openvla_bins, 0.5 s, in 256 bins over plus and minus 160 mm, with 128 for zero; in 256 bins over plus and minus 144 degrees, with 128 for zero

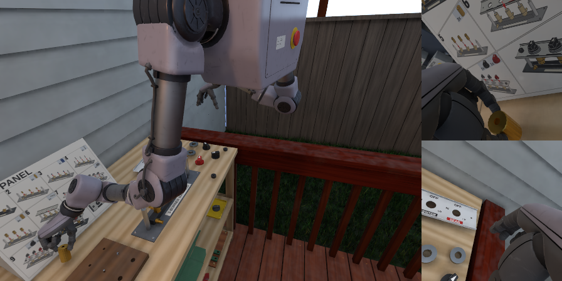R -17 -186 1146, 5 87 49, -81 -25 53, 96, tips 15 -12 123, 26 105 124, 5 106 125, -16 106 122, -40 102 103. L -475 342 697, 6 98 21, 97 -11 20, 15, tips 15 -24 124, 22 -66 126, 5 -44 71, -11 -41 63, -27 -38 56. Base. Camera 686, -4 -87 -49

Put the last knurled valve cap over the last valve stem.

128 128 128 128 128 128 255 128 128 128 128 128 128 128 128 128 128 128 128 128 128 128 142 95 107 132 114 122 0 128 121 126 127 136 126 128 128 126 128 128 126 128 128 127 128 128 128
